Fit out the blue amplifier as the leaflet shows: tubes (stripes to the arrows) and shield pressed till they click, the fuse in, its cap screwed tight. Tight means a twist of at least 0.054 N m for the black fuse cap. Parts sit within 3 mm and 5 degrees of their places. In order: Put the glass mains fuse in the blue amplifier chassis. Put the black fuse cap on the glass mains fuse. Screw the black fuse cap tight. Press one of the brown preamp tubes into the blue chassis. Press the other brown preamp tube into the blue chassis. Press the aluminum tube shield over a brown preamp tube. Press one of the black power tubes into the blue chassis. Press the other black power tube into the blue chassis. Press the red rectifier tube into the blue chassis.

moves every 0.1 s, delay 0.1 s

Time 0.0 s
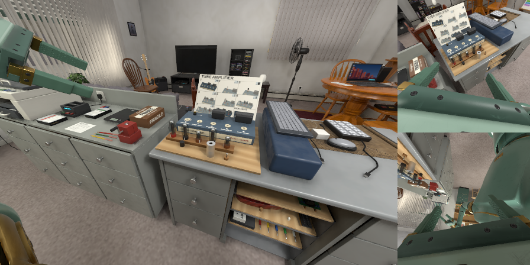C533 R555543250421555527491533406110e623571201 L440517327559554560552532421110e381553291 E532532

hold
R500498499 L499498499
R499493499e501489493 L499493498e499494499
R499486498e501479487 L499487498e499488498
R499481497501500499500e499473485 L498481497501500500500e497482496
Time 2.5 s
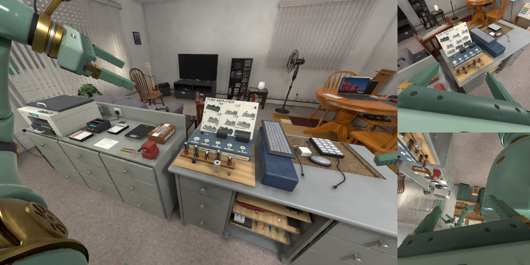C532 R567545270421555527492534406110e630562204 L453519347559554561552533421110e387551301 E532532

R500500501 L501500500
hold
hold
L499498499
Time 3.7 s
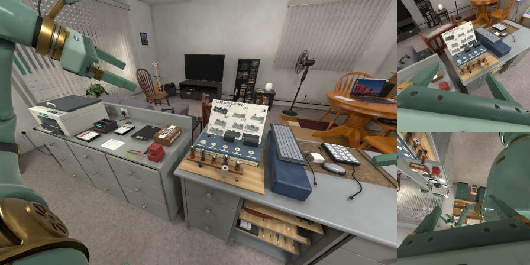C532 R568546271421555527491534406110e630562201 L453519348559554561552533421110e388551301 E532532

L500500501499500500500 B520530524
B522533527
B524535529
B526538531
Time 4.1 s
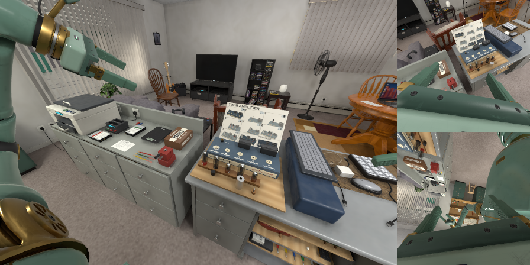C532 R568546271421555527491534406110e630562204 L453519348559554560552532421110e387551301 E532532

B528540532
B529542534
B529544535
B530545536
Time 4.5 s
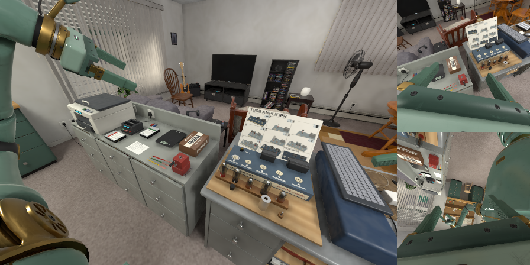C533 R568546271421555527491534406110e630562199 L453519348558554560552532421110e389551300 E532532

B531546536
B531546537
B531546537
B530545537
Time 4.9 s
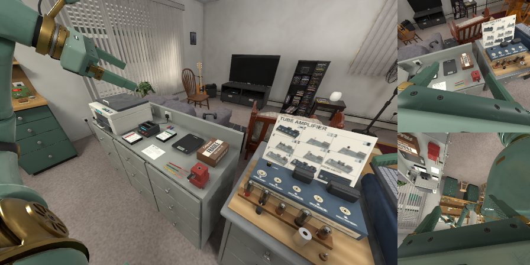C533 R568546271421555527491534406110e629562203 L453519348559554560552532421110e387551301 E532532

B530545536
B529544535
B528542533
B527539532
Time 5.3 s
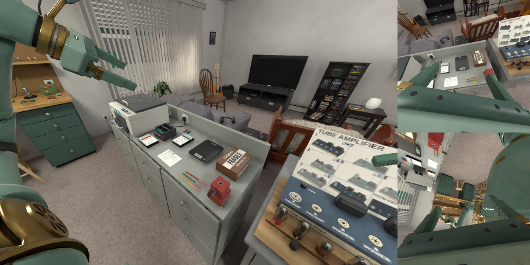C533 R568546271421555527491534406110e630562203 L453519348559554560552532421110e387551301 E532532

B526537530
B524535528
B522532525
B519529523
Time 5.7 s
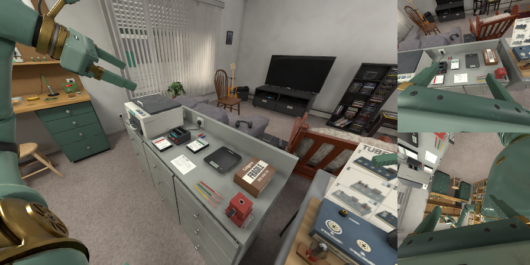C533 R568546271421555527491534406110e630562200 L453519348559554560552532421110e388551300 E532532

B517525520
B515521518
B513518515
B510514511
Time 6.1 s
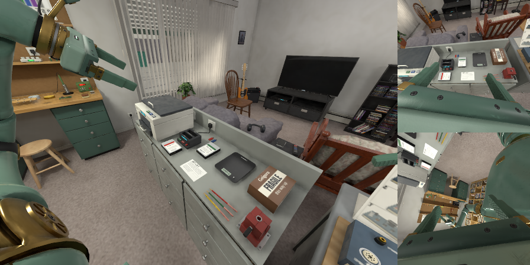C533 R568546271421555527491534406110e630562203 L453519348559554560552532421110e387551301 E532532

B507510508
B504505505
hold
hold
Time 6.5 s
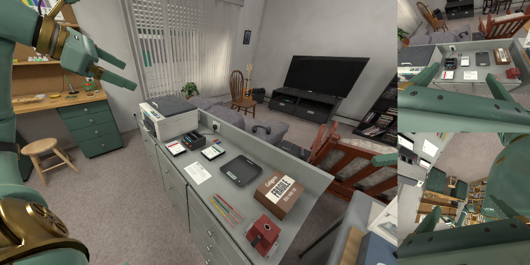C533 R568546271421555527491534406110e630562203 L453519348559554560552532421110e387551301 E532532

hold
hold
hold
E489501
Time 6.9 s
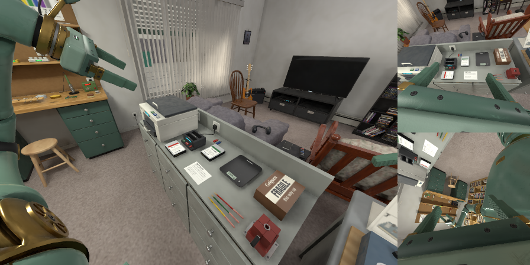C533 R568546271421555527491534406110e630562203 L453519348559554560552532421110e387551301 E532532

E467503
E436506
E405509
E377512
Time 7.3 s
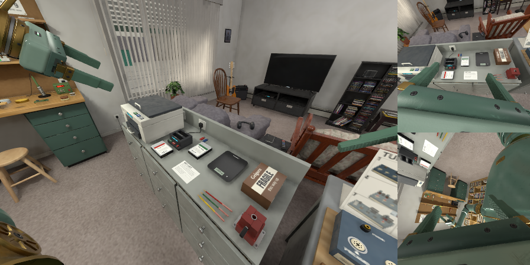C534 R556545284417555510511534407110e631561231 L428519334544554571567532434110e373550275 E520533

E356514
E344515
E341515
E349515
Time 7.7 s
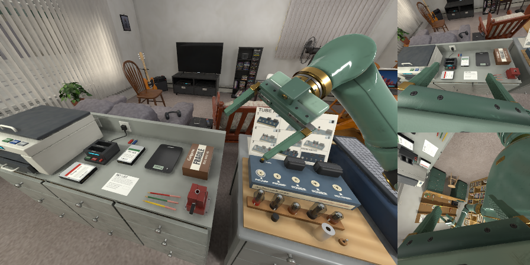C537 R518544303424555465559534426110e609560298 L382517280501554584592532479110e367549200 E488536

E365513
E391511
E422507
hold
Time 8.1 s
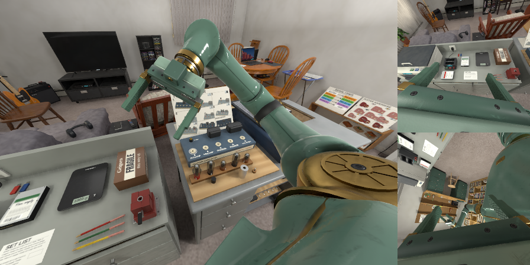C540 R471542299457555428590534472110e550559346 L373516203453554570588532534110e405548128 E454540

hold
hold
hold
hold
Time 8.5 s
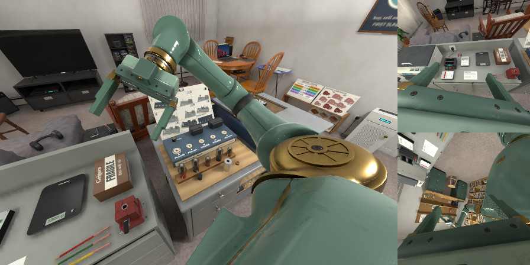C540 R466542296462555425592534479110e542558349 L375516194448554566586532540110e412547121 E450540

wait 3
R500499499499500500500
R499498498497501500500
R497497497495502500500
R496496496492503500500e503506499
R495494495489505500500e505508498
